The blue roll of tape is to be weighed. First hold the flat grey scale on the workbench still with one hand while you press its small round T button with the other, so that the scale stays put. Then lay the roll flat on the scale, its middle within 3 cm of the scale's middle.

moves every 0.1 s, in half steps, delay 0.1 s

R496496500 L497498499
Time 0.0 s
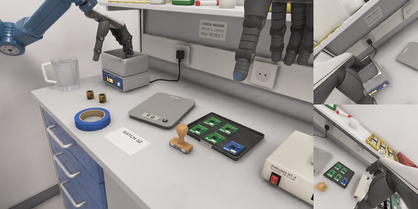C527 R552524353500600500574500567137t521485675i530648677m506649678r482650673l460647646e467444242 L459553486499600501426500433136t521515675i530352677m506351678r482350673l460353646e343543505

Rt510505502i500505498m500501500
Rt552537501i502521490m500513498r500506498l500501499
R497498499t581580481i505540476m500532493r498517494l496506496
Rt569614452i507547466m500548483r495541479l491514490
Rt512619434i506533473m501550472r494540477l485526478
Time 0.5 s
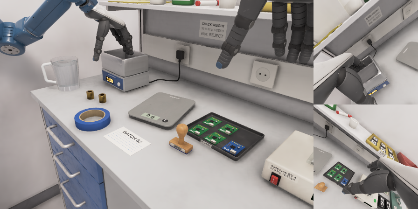C527 R552525353500600500574501567100t607563656i534683658m505684670r480672665l457650644e467444242 L459553486499600501426500433136t521515675i530352677m506351678r482350673l460353646e344543505

Rt473584450m501526482r495532475l487523479
Rt473538477i501508492m501514487r498513488l492513486
Rt488509496i499503497m500502498
Rt497488510i490470522m499473517r500484513l499498501
Rt490469517i487420538m499396525r503427530l503469517
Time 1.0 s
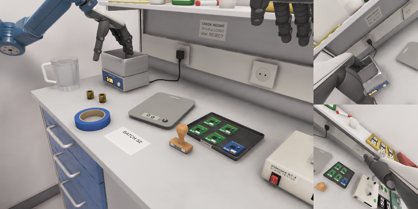C527 R552525353500600500574501567036t583641612i534690653m506706656r475698646l445667630e467444242 L459553486499600501426500433136t521515675i530352677m506351678r482350673l460353646e344543505

Rt475450514i490388527m501360476r508372497l515413509
Rt458439499i497416506m503392435r510382440l521395466
Rt463451491m502457438r507437430l516429440
Rt476471492i500490498l510478455
Rt490491495i500498499m501499493r500498490l504498484
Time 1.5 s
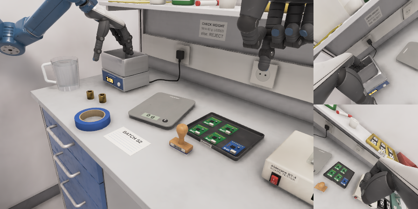C527 R552524353500600499574500567000t536566618i524576679m508562608r486557601l467554592e467444242 L459553486499600500426500433136t521515675i530352677m506351678r482350673l460353646e344543505

Rt495497496i500496499m501500497r500500493l501500493 L497498502
R493500504t498498498i501495498l500501494 L496492500
R487506510502498499500t498499498 L495480499
R478516518504498495500 L495462487
R471526526506498494500t499500500 L496446472
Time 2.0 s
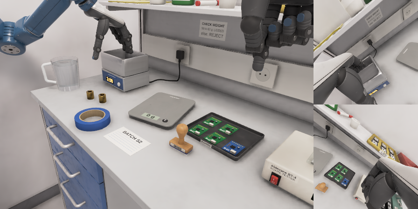C527 R550527355501600501574499568000t531562614i525566676m509562605r486557594l468555585e467444242 L458550485499600500426500433136t521515675i530352677m506351678r482350673l460353646e345542505

R462534538508496493500i499502501 L498448462500508500500
R457544546509496492500 L503468457500522500500
R453550550508494491500 L505492449500532500500
R449552555508494491500 L506506439500536500500
R447552556511494491500 L508512430499536498500
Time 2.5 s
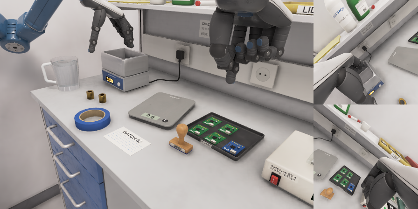C527 R540538368508599508570489570000t530562614i525566676m509562605r486557594l468555585e470451243 L460544472499600501414500448136t521515675i530352677m506351678r482350673l460353646e350541504

R447554556511494491500 L510514425497536499500
R448554553511494491500 L510518425497536499500e508506491
R449554555510494490500 L509524428499538498500
R449554555510494490500 L506532431499538498500
R447554556511494491500 L506538431497536499500
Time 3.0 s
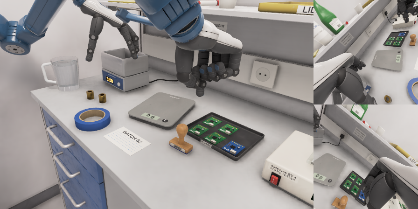C527 R528553383515597517565477572000t530562614i525566676m509562605r486557594l468555585e474467246 L463550454499600502402500480136t521515675i530352677m506351678r482350673l460353646e352542501

R449554555511496491500 L506548431497536499500
R449554555511494491500 L506556434496536498500
R452552553510494490500 L506562434496536498500
R453550550510494490500 L507564436496536498500
R455546547509496492500 L506562439496534498500
